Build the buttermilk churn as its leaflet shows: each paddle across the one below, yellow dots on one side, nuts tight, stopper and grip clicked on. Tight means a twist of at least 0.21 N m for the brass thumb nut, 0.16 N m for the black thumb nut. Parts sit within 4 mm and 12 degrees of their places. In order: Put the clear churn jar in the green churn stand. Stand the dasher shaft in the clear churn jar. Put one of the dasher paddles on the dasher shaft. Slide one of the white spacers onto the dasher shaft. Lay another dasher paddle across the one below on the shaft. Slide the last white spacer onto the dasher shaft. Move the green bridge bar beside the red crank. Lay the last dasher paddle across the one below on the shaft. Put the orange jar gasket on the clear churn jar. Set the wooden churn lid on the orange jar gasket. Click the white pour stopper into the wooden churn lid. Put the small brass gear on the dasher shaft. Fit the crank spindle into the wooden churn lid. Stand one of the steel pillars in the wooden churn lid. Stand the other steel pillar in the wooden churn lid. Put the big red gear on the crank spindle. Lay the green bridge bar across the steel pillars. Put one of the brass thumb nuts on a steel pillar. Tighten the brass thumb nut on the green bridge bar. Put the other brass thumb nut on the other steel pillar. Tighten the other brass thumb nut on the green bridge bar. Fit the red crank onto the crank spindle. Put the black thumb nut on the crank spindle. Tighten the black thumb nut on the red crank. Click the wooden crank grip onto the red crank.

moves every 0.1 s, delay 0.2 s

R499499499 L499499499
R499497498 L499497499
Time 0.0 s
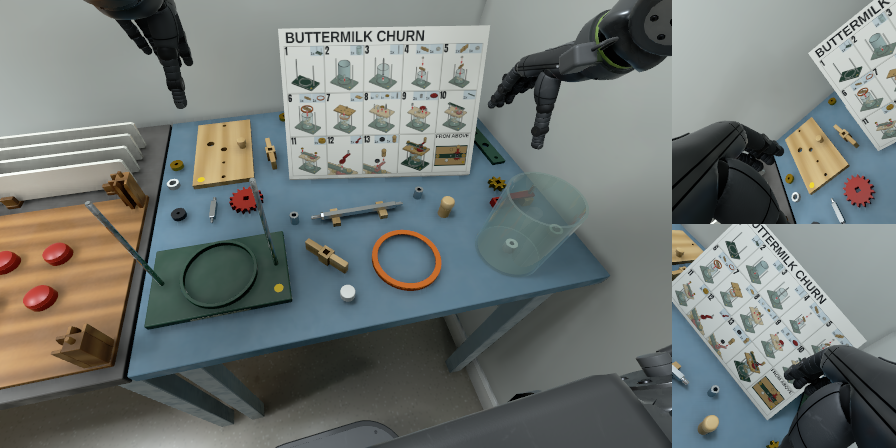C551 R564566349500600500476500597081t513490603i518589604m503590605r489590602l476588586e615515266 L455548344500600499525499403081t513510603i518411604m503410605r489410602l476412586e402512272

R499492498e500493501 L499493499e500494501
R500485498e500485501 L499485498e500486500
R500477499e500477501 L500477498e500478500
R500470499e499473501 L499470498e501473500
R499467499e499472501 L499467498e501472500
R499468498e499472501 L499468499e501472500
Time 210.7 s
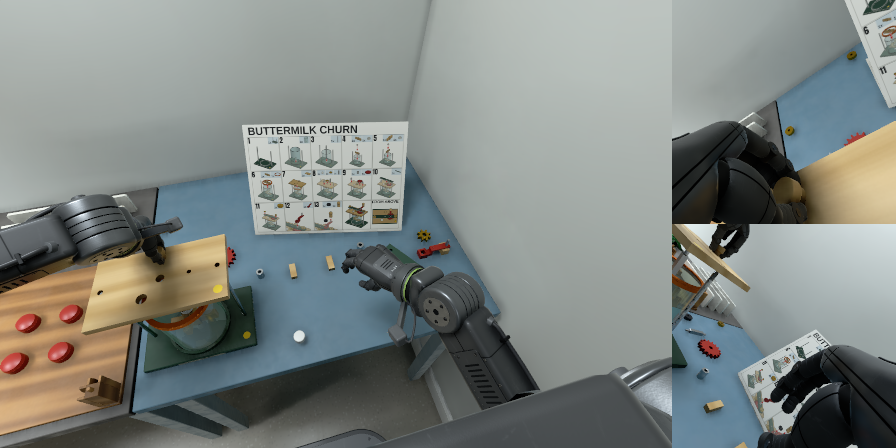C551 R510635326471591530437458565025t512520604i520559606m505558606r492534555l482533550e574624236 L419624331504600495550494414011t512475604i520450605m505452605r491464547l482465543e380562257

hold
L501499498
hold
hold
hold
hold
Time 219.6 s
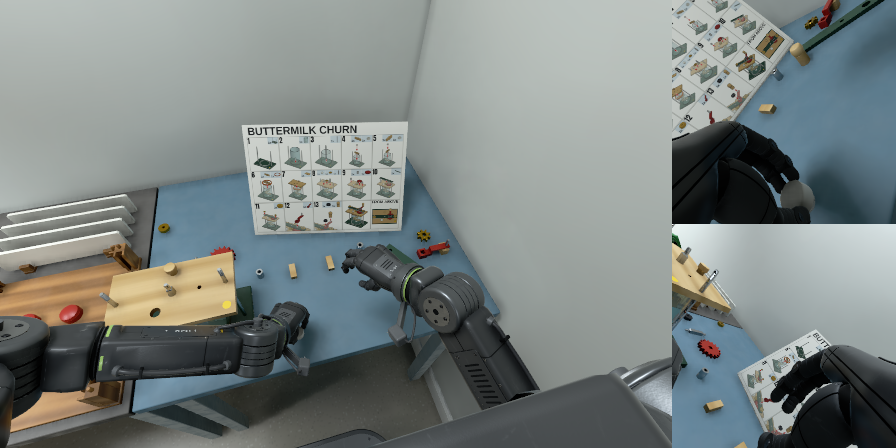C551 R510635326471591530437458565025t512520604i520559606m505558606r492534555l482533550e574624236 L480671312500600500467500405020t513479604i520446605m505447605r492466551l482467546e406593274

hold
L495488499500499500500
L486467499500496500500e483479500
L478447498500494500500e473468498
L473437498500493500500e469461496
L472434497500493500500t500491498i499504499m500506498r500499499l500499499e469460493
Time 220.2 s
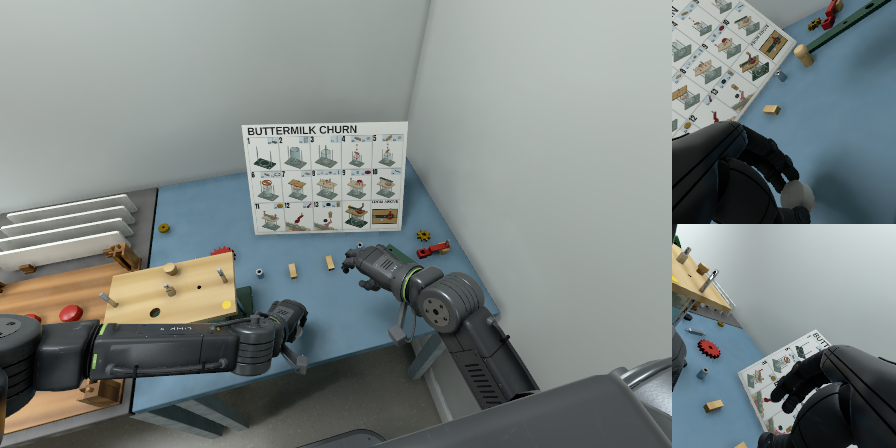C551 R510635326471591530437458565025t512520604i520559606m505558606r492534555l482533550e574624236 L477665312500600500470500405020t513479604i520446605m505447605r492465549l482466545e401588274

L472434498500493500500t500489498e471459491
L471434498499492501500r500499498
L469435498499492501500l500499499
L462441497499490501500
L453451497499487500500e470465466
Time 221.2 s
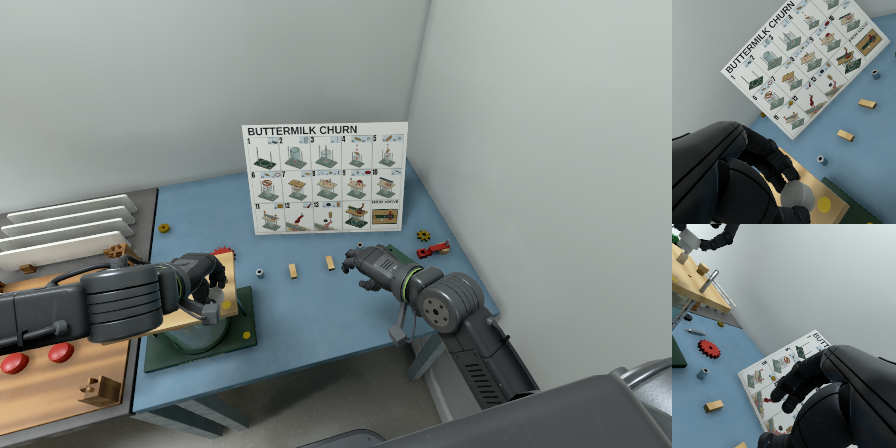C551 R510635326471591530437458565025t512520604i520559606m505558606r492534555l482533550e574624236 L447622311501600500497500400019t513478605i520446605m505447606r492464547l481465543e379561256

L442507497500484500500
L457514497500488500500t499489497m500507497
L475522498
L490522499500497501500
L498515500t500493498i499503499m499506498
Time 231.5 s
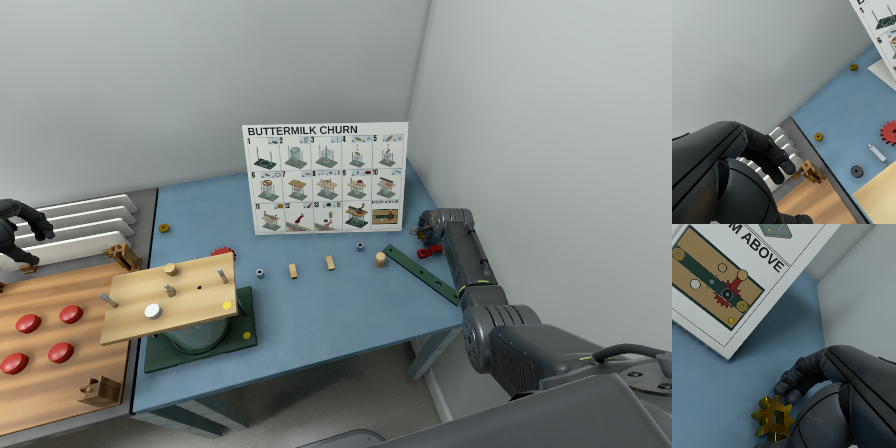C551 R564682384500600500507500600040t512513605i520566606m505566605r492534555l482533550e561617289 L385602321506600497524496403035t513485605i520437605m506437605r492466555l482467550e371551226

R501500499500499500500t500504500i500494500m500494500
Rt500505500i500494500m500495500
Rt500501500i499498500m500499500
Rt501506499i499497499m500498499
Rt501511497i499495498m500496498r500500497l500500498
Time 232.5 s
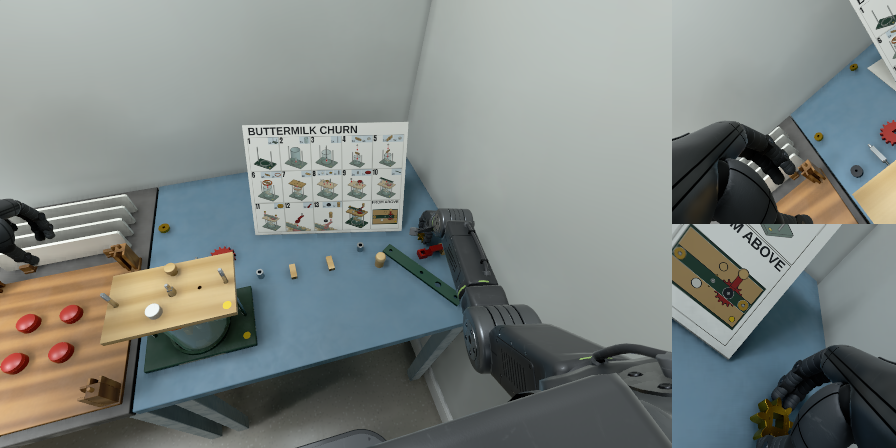C551 R564682384500600500506500600028t513518604i520559605m505559605r492534553l483533548e561617289 L385602321506600497524496403035t513485605i520437605m506437605r492466555l482467550e371551226

R500489499
R500480499m500494498r500500498l500500498
R501475499
R501479499
R501488499r500501498l500501498
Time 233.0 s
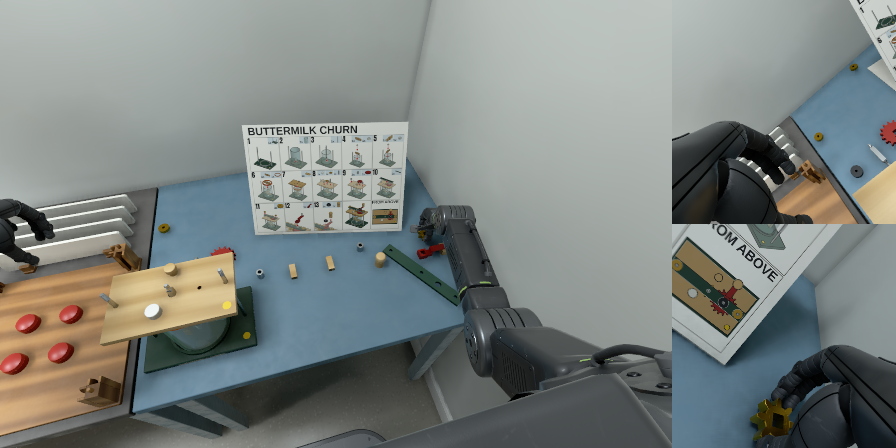C551 R564678384500600500506500600028t513518604i520559605m505559605r492534550l482534545e561618288 L385602321506600497524495403035t513485605i520437605m506437605r492466555l482467550e371551226

hold
hold
hold
Rr499501499
R489495498500497500500 L489499496
R467487496500491500500 L467499491499500500500
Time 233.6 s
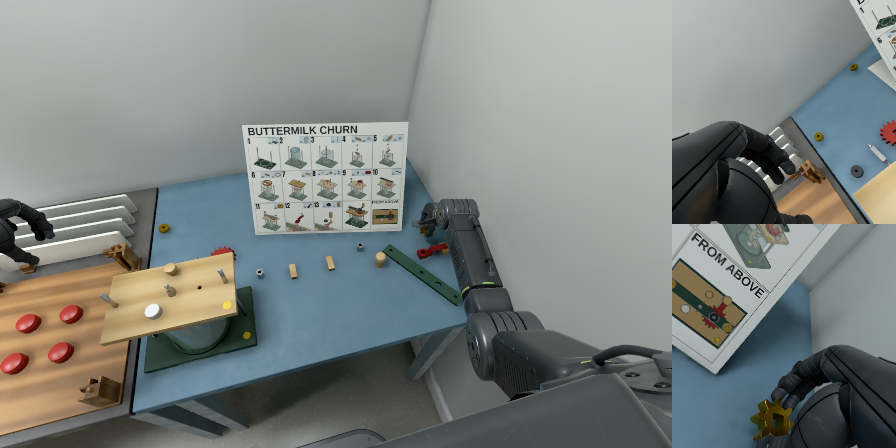C551 R564674384500600500506500600028t513518604i520559605m505559605r492535548l482535543e562618287 L385602321506600497524495403035t513485605i520437605m506437605r492466555l482467550e371551226

R446480494500486500500e491504496 L451499487
R434475492500483500500e490503497 L448499486
R431474491500482501500e493500501 L461499489
R431474491499481501500e494498505 L479499494
R432475491499481501500e492496509
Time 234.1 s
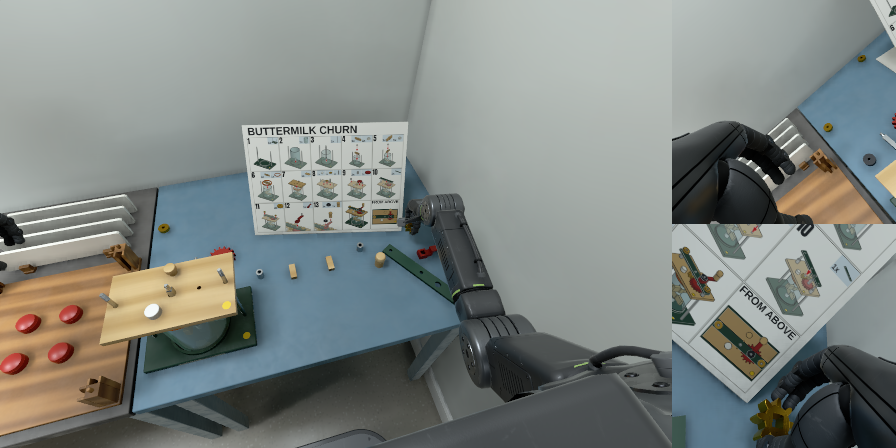C551 R550669383501600500494500600028t513518604i520559605m505559605r491536547l482535543e559619286 L373602318506600496524494403035t513485605i520437605m506437605r492466555l482467550e371552222

R432475491499481501500e493494513
R432474489499481501500e491493514
R433474486500481502500e494491516
R434473482500481502500e492491515
R435473479499480501500e493489517
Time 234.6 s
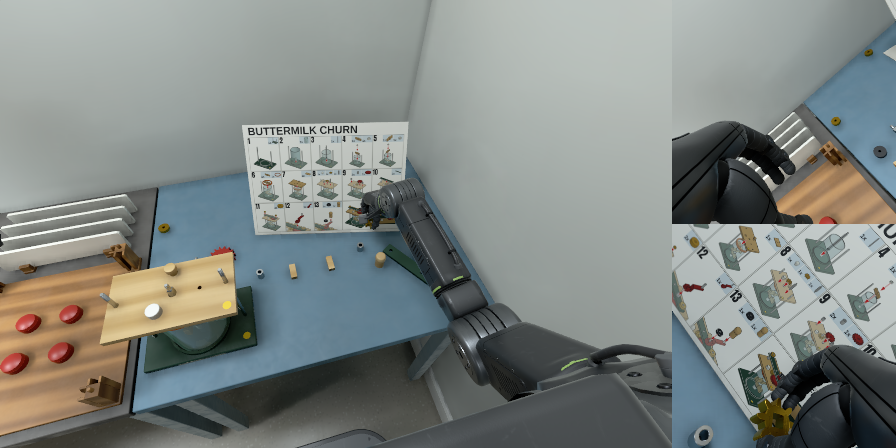C551 R518658379501600499465501594028t513518604i520559605m505559605r491536547l482535543e556617290 L367602317506600496524495403035t513485605i520437605m506437605r492466555l482467550e371552221

R436473475499480501500e490489517
R437473473499480501500e490487519
R438473471499480501500e489485520
R438473470499480501500e490480525
R439473469499480501500e487478526
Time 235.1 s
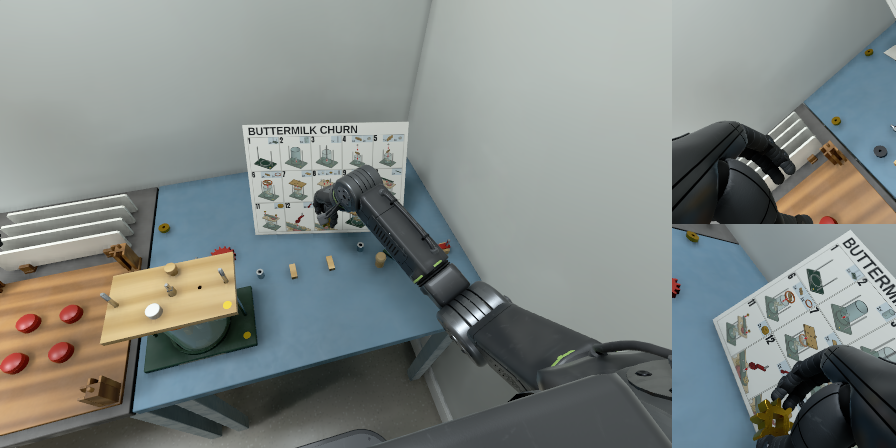C551 R490647370500600499440501580028t513518604i520559605m505559605r491536547l482535543e552613297 L367602317506600496524495403035t513485605i520437605m506437605r492466555l482467550e372552221

R440473467499480501500e485474527
R441473465499481501500e483471527
R443472461499481501500e482468527
R446473458499481501500e480467526
R449473455499481501500e475473518
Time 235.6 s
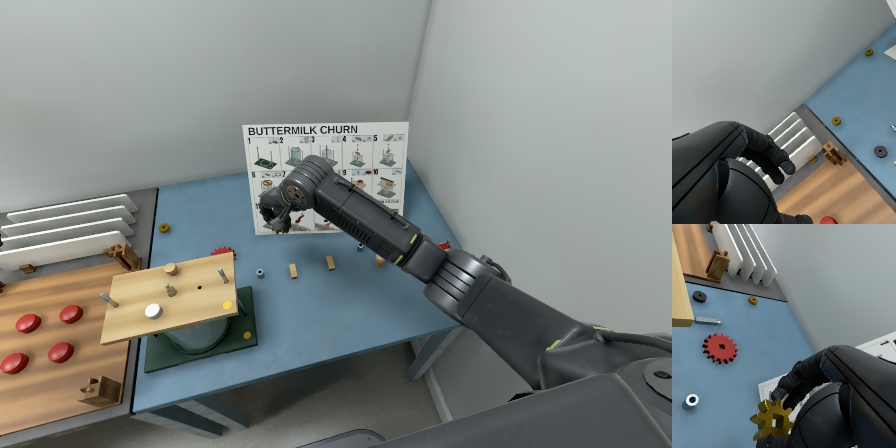C551 R464636357500600499420501560028t513518604i520559605m505559605r491536547l482535543e546603307 L367602317506600496524495403035t513485605i520437605m506437605r492466555l482467550e372552221

R450474454499481501500e470475513
R450473452499481501500e466477509
R450474451499481501500e462478505
R450474451499481501500e459479501
R453477453499482501500e459476500
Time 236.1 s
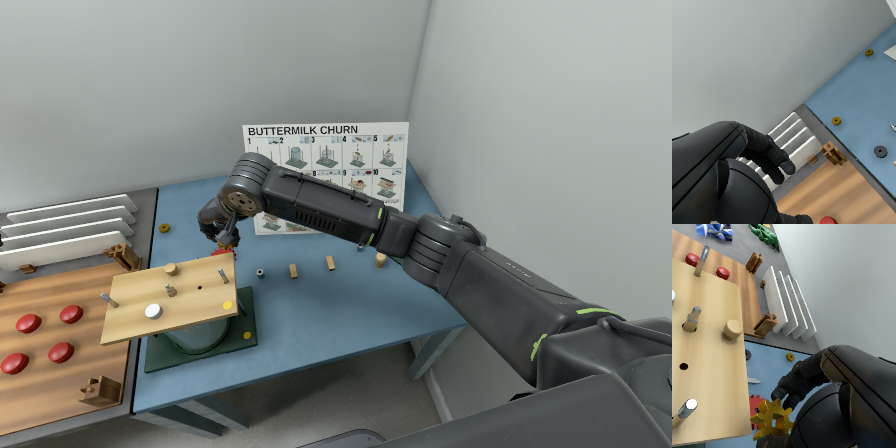C551 R442626338500600498407501536028t513518604i520559605m505559605r491536547l482535543e535592313 L367602317506600496524495403035t513485605i520437605m506437605r492466555l482467550e372552221

R457482457499484501500e462472501
R468495467499488501500e472475501
R481511480500493501500e483484500 L502499499
R493518491e493493500
R500514497500499501500
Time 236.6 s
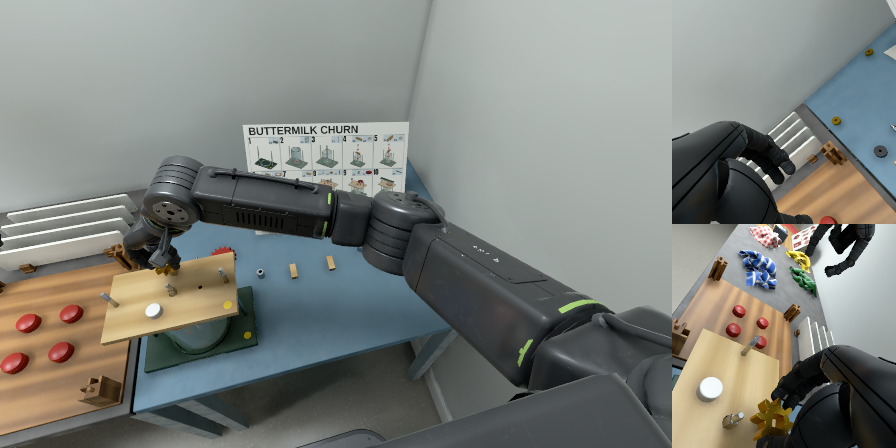C551 R425619322500600498401501515028t513518604i520559605m505559605r491536547l482535543e522584314 L367602317506600496524495403035t513485605i520437605m506437605r492466555l482467550e372552221

hold
hold
hold
hold
hold
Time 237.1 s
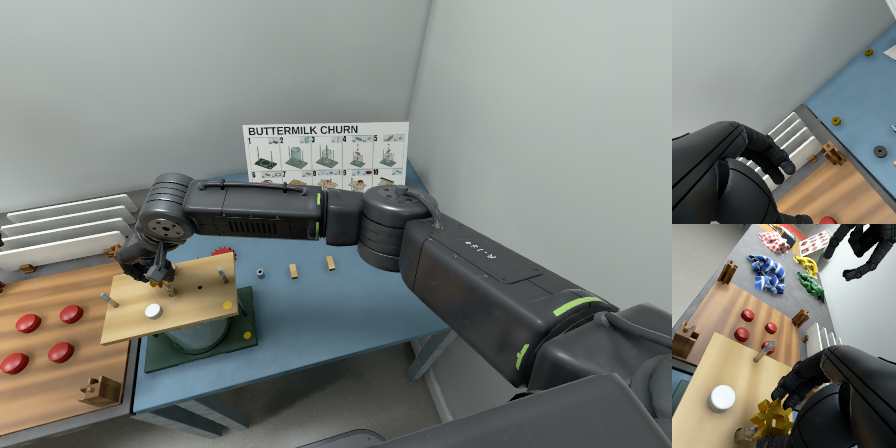C551 R423624320500600497401500512028t513518604i520559605m505559605r491536547l482535543e521582314 L368602317506600496524495403035t513485605i520437605m506437605r492466555l482467550e372552221

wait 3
R502503498
R503508498501500501500e501499501
R503510498e501498502
R503509498501501501500e501495503
R502507498e499495502
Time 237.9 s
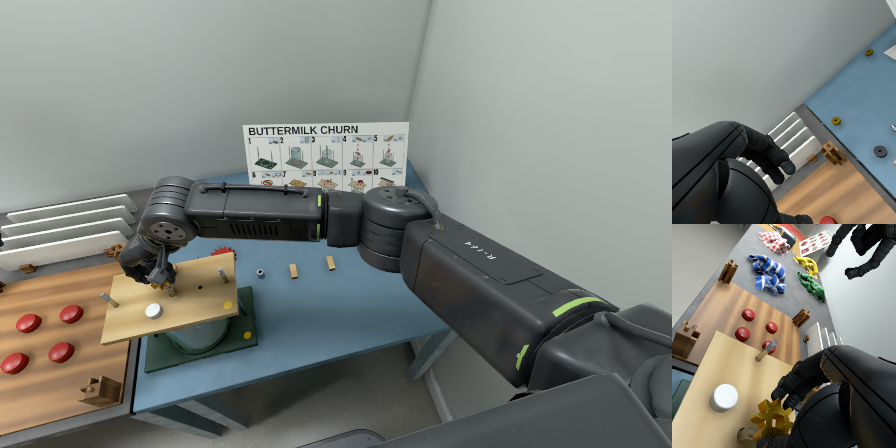C551 R423626320499600498401500512028t513518604i520559605m505559605r491536547l482535543e521583314 L368602317506600496524495403035t513485605i520437605m506437605r492466555l482467550e372552221

R501505499e498494502
R501506499e498495501
R501508499e497497500
R502509499e498499499
R502510499
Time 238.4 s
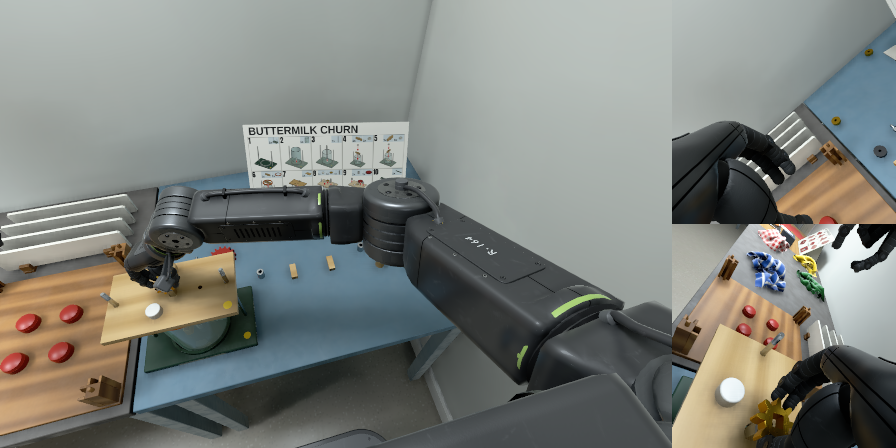C551 R423629320499600498401499513028t513518604i520559605m505559605r491536547l482535543e522580315 L368602317506600496524495403035t513485605i520437605m506437605r492466555l482467550e372552221

R502510499
R501510499
hold
R501503499
hold
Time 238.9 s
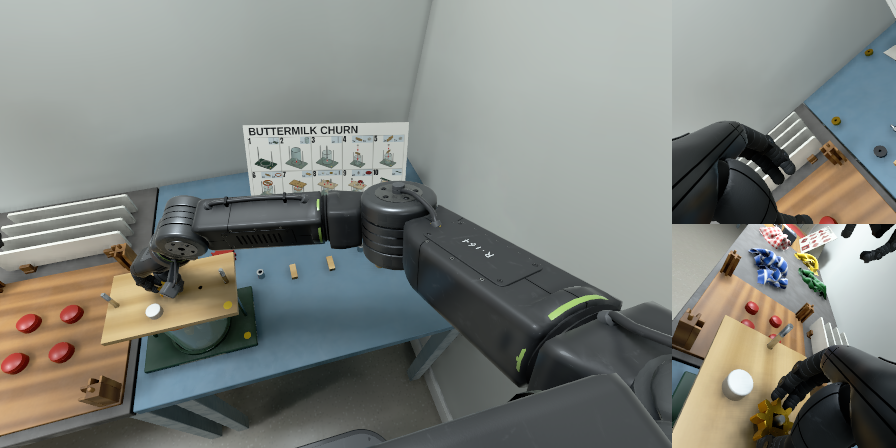C551 R423634319499600498401499513028t513518604i520559605m505559605r491536547l482535543e521582314 L367603317506600496524495403035t513485605i520437605m506437605r492466555l482467550e372552221

hold
R502499499
hold
R501501499500499501500
R500505499500497503500
R500508500500497504500
R500508500
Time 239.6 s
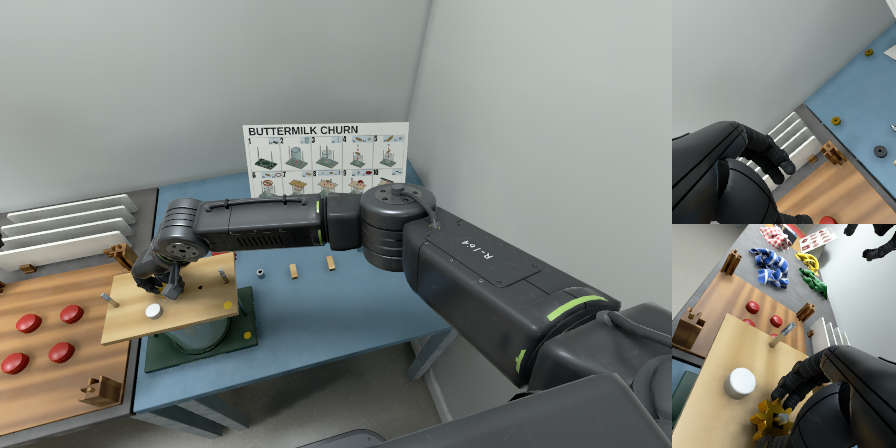C551 R423635319498600498401498512028t513518604i520559605m505559605r491536547l482535543e522582314 L368603317506600496524495403035t513485605i520437605m506437605r492466555l482467550e372552221

R501506499500499501500
hold
hold
hold
hold
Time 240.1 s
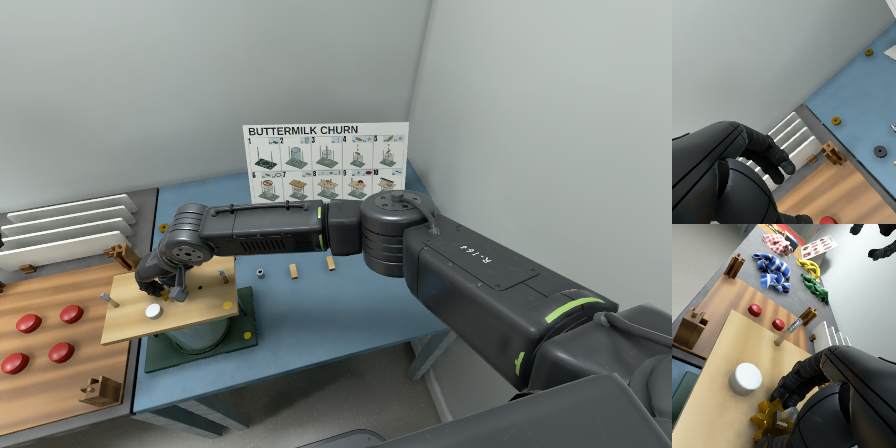C551 R423637319496600498401496510028t512518604i520559605m505559605r491536547l482535543e522584313 L367603317506600496524495403035t513485605i520437605m506437605r492466555l482467550e372552221

Rt501510498i499495499m500496499r500500501
Rt501503500i500500499m500501500r500500503l501499503
Rt500495500i500507500m500507500r500498507l501499506
Rt500492500i500509500m500508500l500499504
Rt500491500i500508500m500508500r500499502
Rt500492500i500504500m500504500r500500502l500500501
Ri500501500
hold
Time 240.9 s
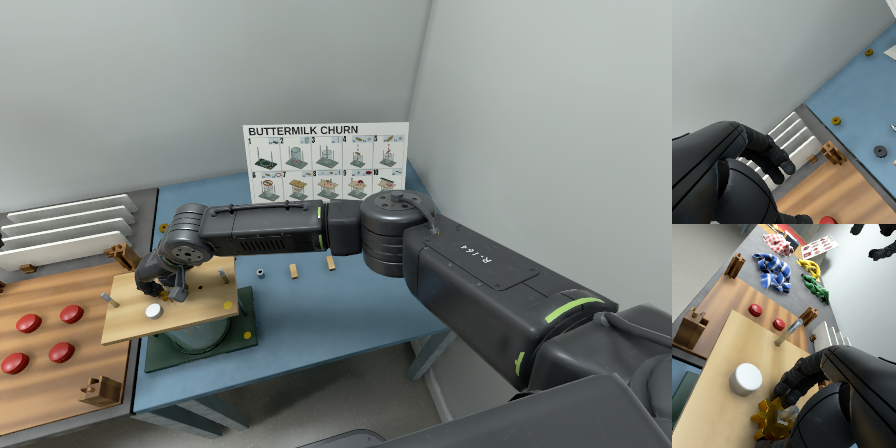C551 R423637319496600498401496510044t513511604i520568605m505568605r491534553l482533547e522584313 L367603317506600496524495403035t513485605i520437605m506437605r492466555l482467550e372552221

Rr500500501l500500501
Rr500500501l500500501
hold
Rt500501500l500500501
R502492500
R502477500
R506468508t500502500
R515469521
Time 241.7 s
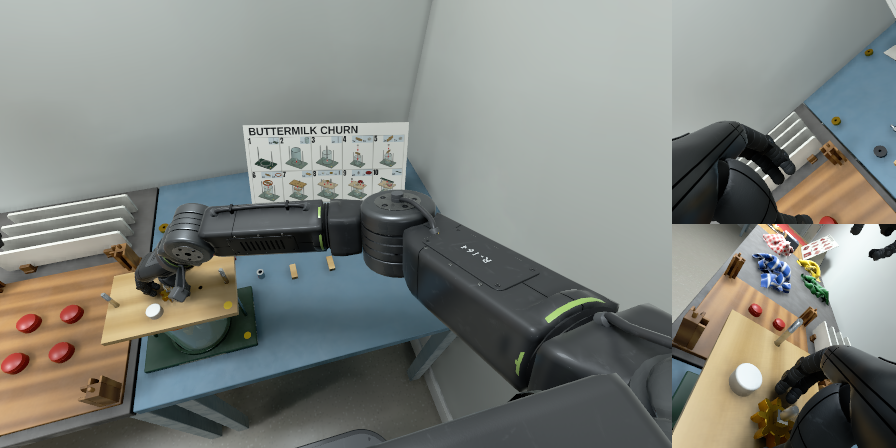C551 R423636320496600498401496510047t513509604i520568605m505569605r491534555l482533550e522583314 L368603317506600496524495403035t513485605i520437605m506437605r492466555l482467550e372552221

R525479536
R533489547
R535498552
R536506554
R534515551
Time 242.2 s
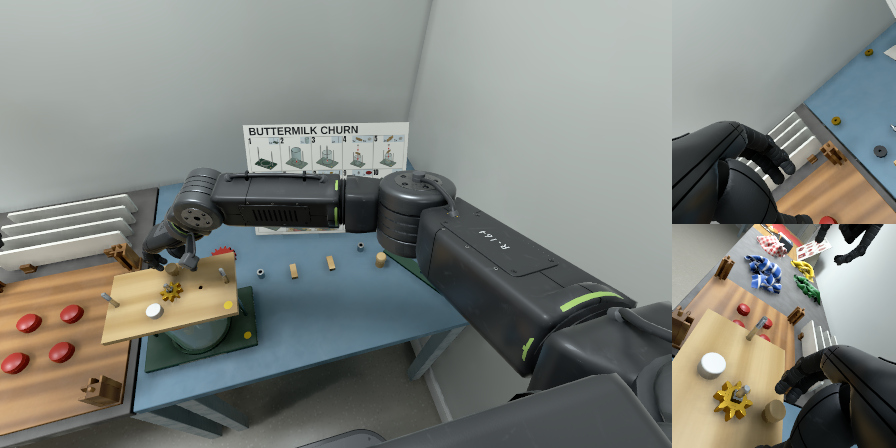C551 R431627332496600498401496510046t513510604i520568605m505569605r491534555l482533550e530579319 L368603317506600496524495403035t513485605i520437605m506437605r492466555l482467550e372552221

R532525547
R527530539
R522530531
R516522521
R509512511
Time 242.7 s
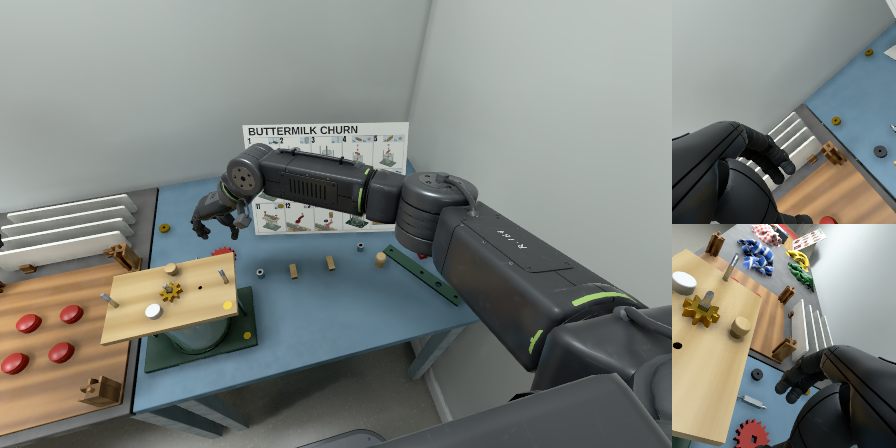C551 R442634350496600498401496510046t513510604i520568605m505569605r491534555l482533550e534582319 L367603317506600496524495403035t513485605i520437605m506437605r492466555l482467550e372552221

hold
R502500500
hold
hold
B503500500
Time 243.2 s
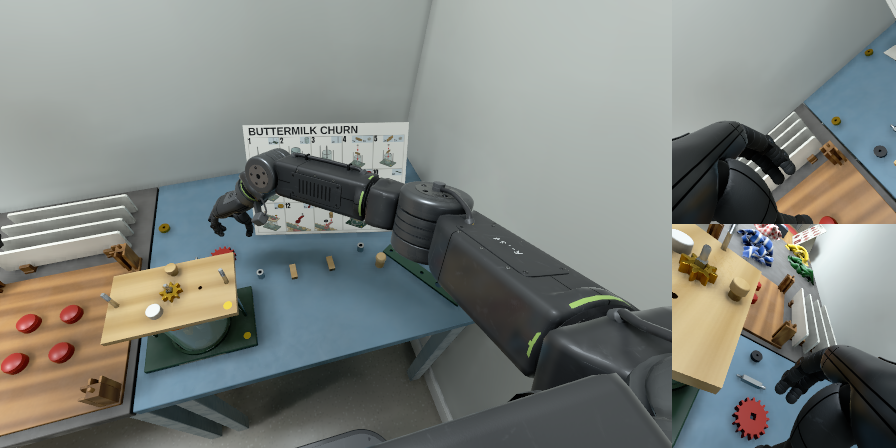C551 R446640356496600498401496510046t513510604i520568605m505569605r491534555l482533550e533584317 L367603317506600496524495403035t513485605i520437605m506437605r492466555l482467550e372552221

B511500500
B522500500
B533499500
B542499500
B548499500
B550500500
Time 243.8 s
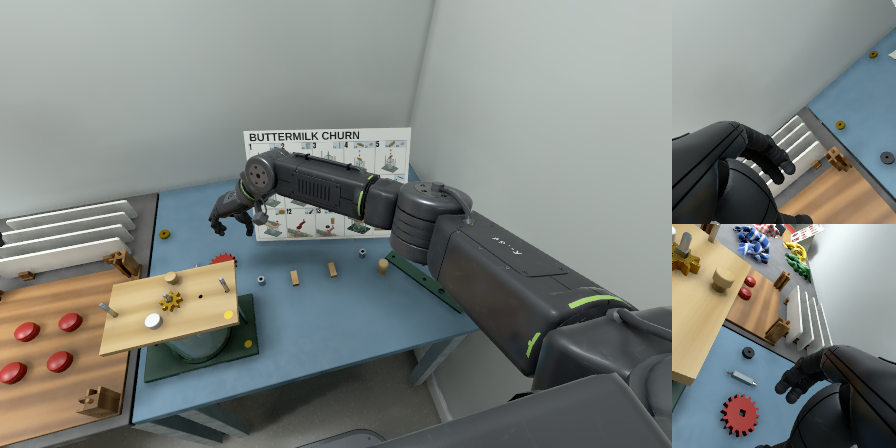C551 R446640357496600498401496510046t513510604i520568605m505569605r491534555l482533550e532584321 L367602318506600496524495403035t513485605i520437605m506437605r492466555l482467550e371552225

B548499500
B542499500
B533499500
B523500500
hold
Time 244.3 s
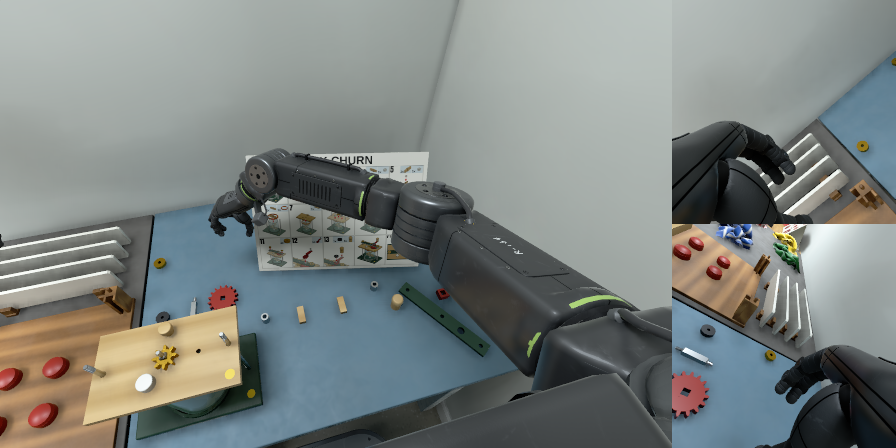C552 R446640355496600498401496510046t513510604i520568605m505569605r491534555l482533550e534584318 L368603316506600496524494403035t513485605i520437605m506437605r492466555l482467550e372552220

hold
hold
hold
hold
hold
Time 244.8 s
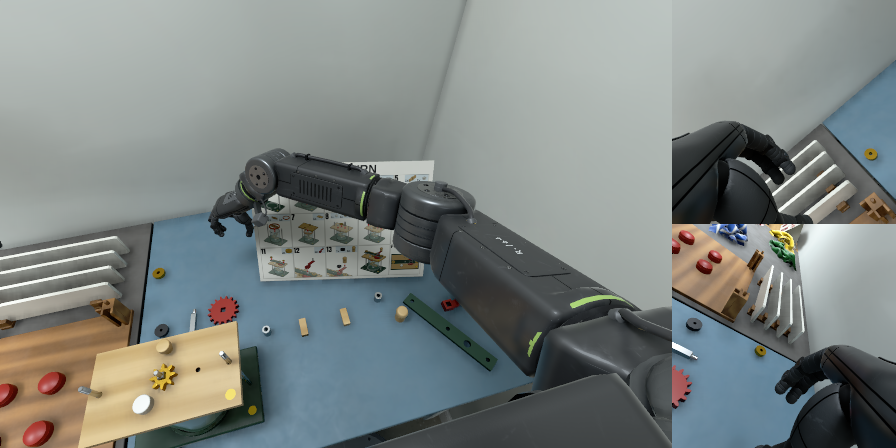C551 R446640356496600498401496510046t513510604i520568605m505569605r491534555l482533550e533584318 L367602316506600496524495403035t513485605i520437605m506437605r492466555l482467550e372552221

hold
hold
hold
hold
hold
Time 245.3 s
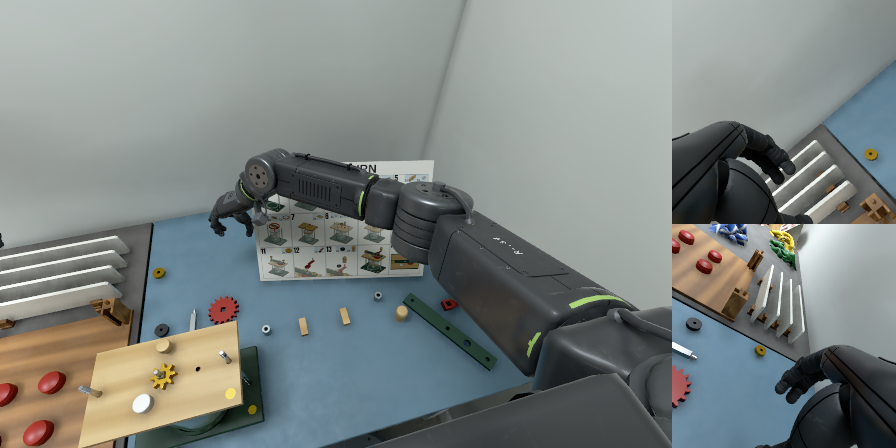C552 R446640356496600498401496510046t513510604i520568605m505569605r491534555l482533550e533584317 L367603317506600496524495403035t513485605i520437605m506437605r492466555l482467550e372552220

hold
hold
Lt500502500i499496500m500503499
Lt500509501i498488501m499514490
Lt500519500i495482500m499523476
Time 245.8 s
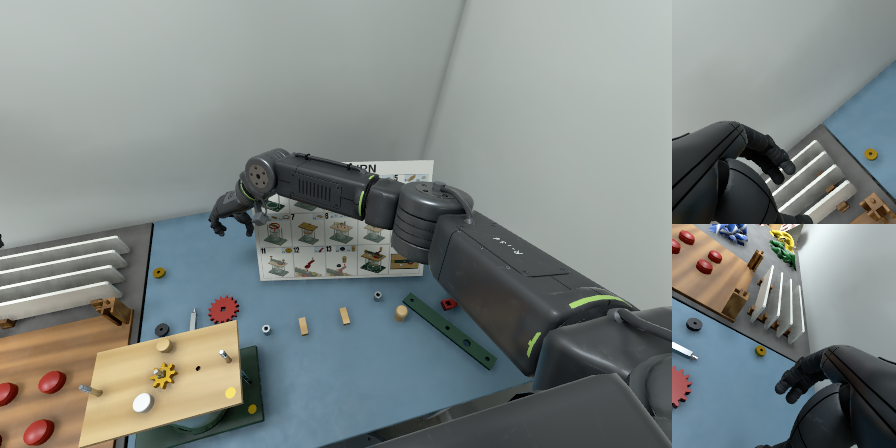C551 R446640356496600498401496510046t513510604i520568605m505569605r491534555l482533550e533584317 L367603317506600496524495403035t513485605i520437605m506437605r492466555l482467550e372552221

Lt500522499i494481499m499521467
Lt500518498i495485498m501513471
Li497491498m501504481
hold
Lm500500495
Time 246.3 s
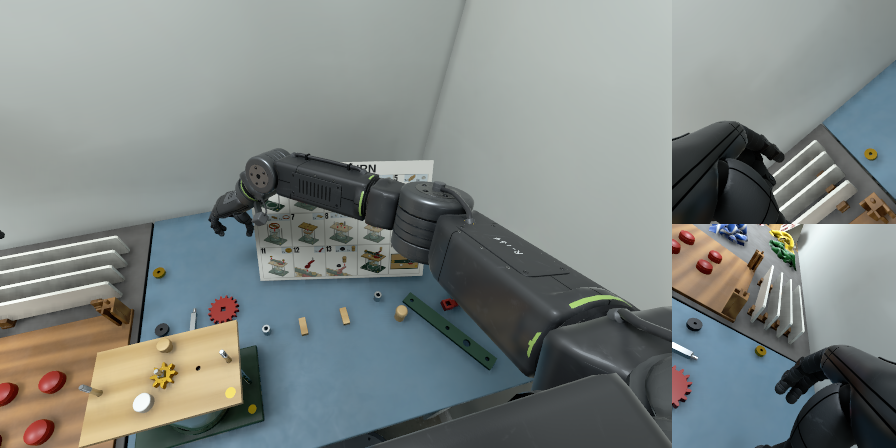C551 R446640356496600498401496510046t513510604i520568605m505569605r491534555l482533550e533584317 L367603317506600496524495403056t512507604i514414605m505462573r492466555l482467550e372552221

L503500499500501500500t500494501i500502501
L510512500497509500500t500488501i500508501
L518527502492520500500t500485501i500511501
L525539504489528499500t500487500i500512500
L528544505488532499500t500488500i500512500
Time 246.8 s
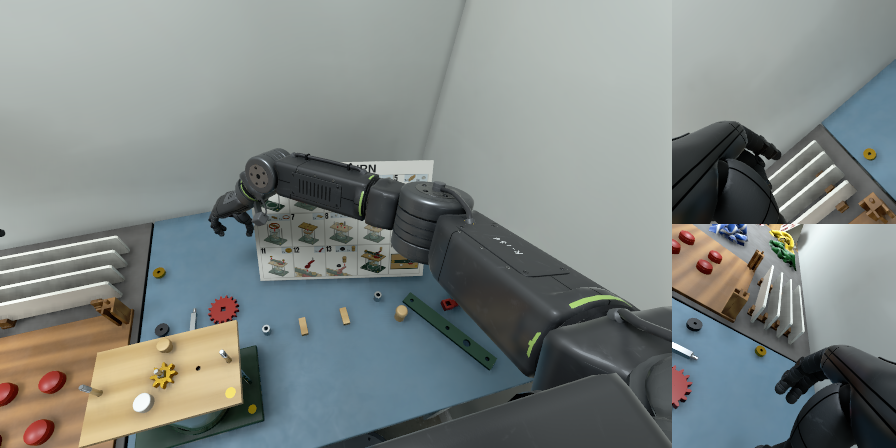C551 R446640356496600498401496510046t513510604i520568605m505569605r491534555l482533550e533584318 L369605317505600494519493402050t513502604i513417605m505463562r492466555l482467550e372552223

L530545504490532498500t500487500i500513500
L532546503492533498500t500486500i500513500
L533546501494533497500i500512500
L533546501496534496500t500499500i500503500
L534547501498534495500t501492498i501510498m500500498r500500499l500500499
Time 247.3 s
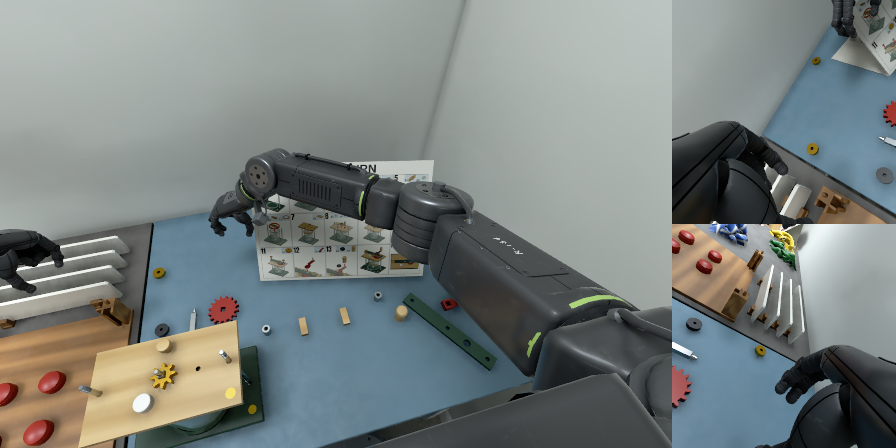C552 R446640356496600498401496510046t513510604i520568605m505569605r491534555l482533550e533584317 L380623318501597477474478406020t513483605i513436605m505463562r492466555l482467550e373557236

L535548501500534495500t500499500i499503500m501500500r499500500l500500501e511522534
L537549501502534494500t500495499i500506499m501500500l501500500
L538549501504533494500t499502501i499497501m500500501r500500501l500500501
L540549501506533494500t500497500i500503500
L541550501508533494500t501489498i501510498m499500498r500500498l500500498
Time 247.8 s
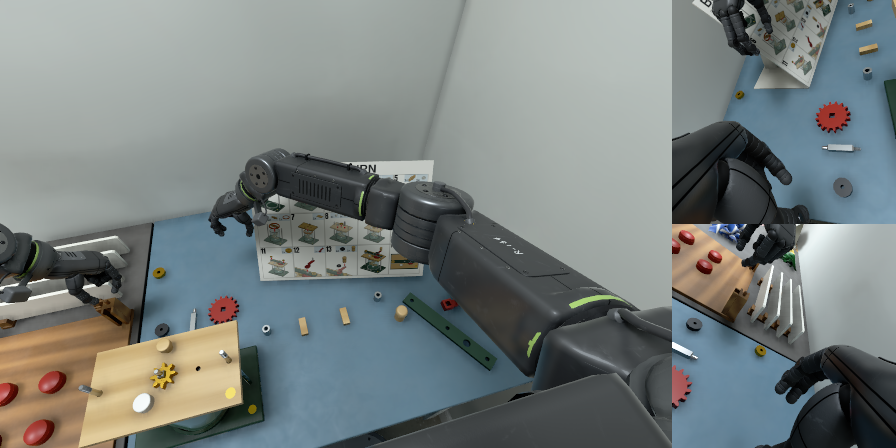C552 R446640356496600498401496510046t513510604i520568605m505569605r491534555l482533550e533584317 L394644319496597476431480430011t513477604i513444605m506463562r491466555l482467550e377566249

L542549501511532494500t500501500i500500501m500500501r500500499l501500500
L542549501513530494500i500497501m500500501r500500501
L537543501513525494500r500500501l500500501
L531534501511520495500e520527513
L520521500508513497500e514516510
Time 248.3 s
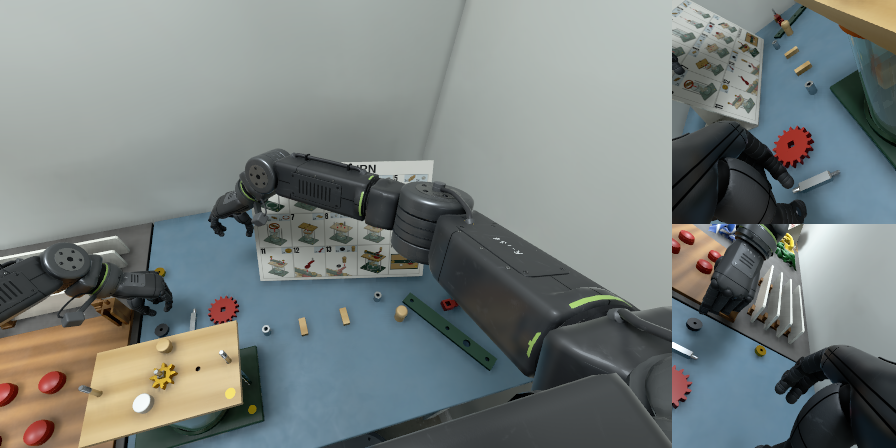C552 R446640356496600498401496510046t513510604i520568605m505569605r491534555l482533550e533584317 L409663320497599489407493464008t513475604i513446605m505464562r492466555l483467549e384579256

hold
hold
hold
hold
hold
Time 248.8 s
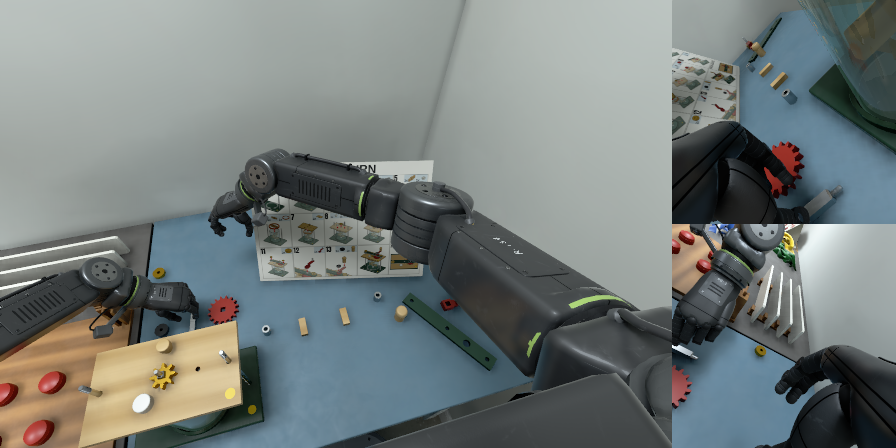C552 R446640356496600498401496510046t513510604i520568605m505569605r491534555l482533550e533584317 L417673320500600500402500481013t513479604i513444606m505463563r492466556l482467550e389586259

L502509500
L502520501
L502527501500499501500
L502526500t500497500i500504500
L502517499500500501500t500495500i500506500
Li500506500
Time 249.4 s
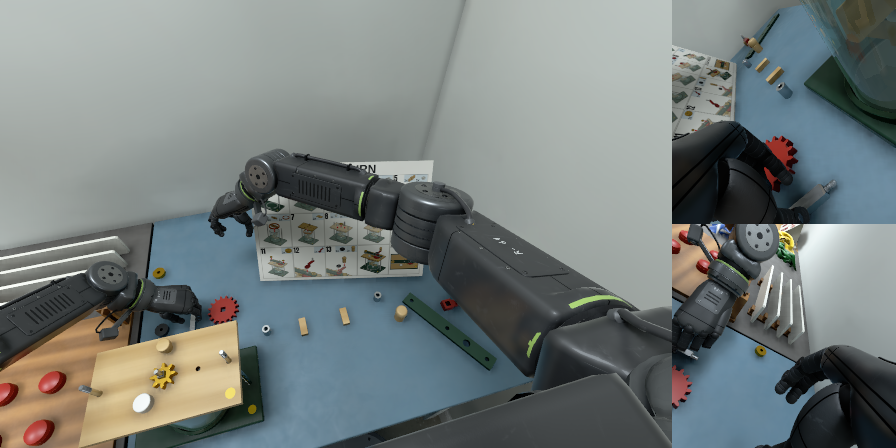C552 R446640356496600498401496510046t513510604i520568605m505569605r491534555l482533550e533584317 L417679321500600500402500481013t513479604i513444606m505463563r492466556l482467550e394591261

L501502499t500496500i500506500
Lt500496500i501506500
Lt500496500i501507499
Lt500496500i501508499
Lt500497499i501506498m500500499
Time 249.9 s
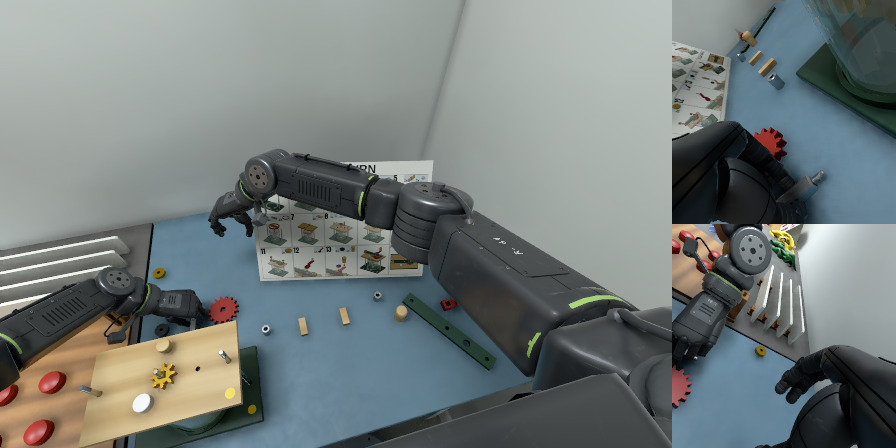C551 R446640356496600498401496510046t513510604i520568605m505569605r491534555l482533550e533584317 L417682321500600500402500481003t513473604i513451606m505463563r492466556l482467550e395592262

Lt501492497i502510496m500500498r500500498l500500498
Lt501489496i502512495m500500497l501500498
Li501509496m500500497r500500497
Lt501488496i501507496m500500497l501499498
L501498499m500500497r500500498
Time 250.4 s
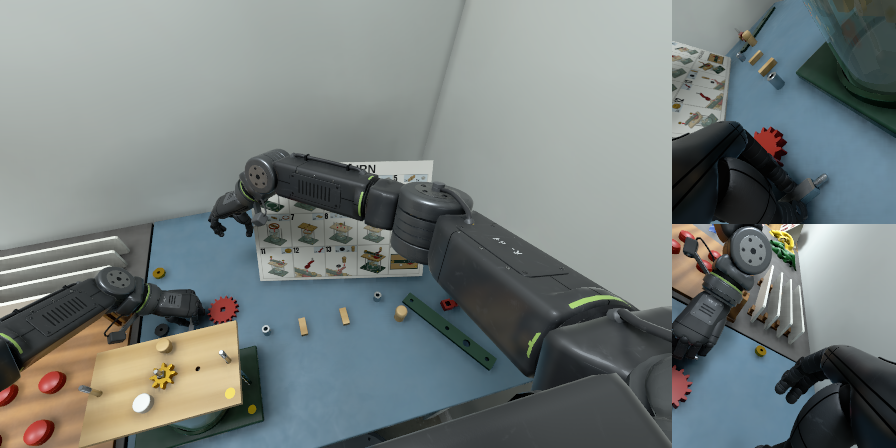C552 R446640356496600498401496510046t513510604i520568605m505569605r491534555l482533550e533584317 L417683321500600500402500481002t513474605i514456606m505463561r492466554l482467548e396592262

L501494499r500500498l500500498
L501488499t502489497i502510496m500500497r500500498l500500498
L501479499
L501474499m500500498r500500498l500499498
L501479499m500500498r500500498
